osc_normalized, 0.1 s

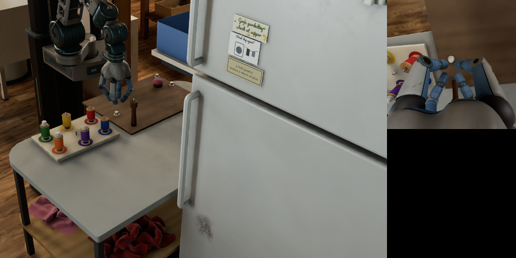R 505 -138 86, 0 0 -100, 77 64 0, 26, tips 0 -23 157, 23 0 157, 0 23 157, -23 0 157. Camera 1808 -1103 988, -57 62 -54, 70 71 7

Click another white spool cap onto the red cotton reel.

[-0.001, 0.000, -0.005, 0.000, 0.000, 0.000, 0.67, 0.000, 0.000, 0.000, 0.000, 0.000, 0.000, 0.000, 0.000, 0.000, 0.000, 0.000, 0.000]
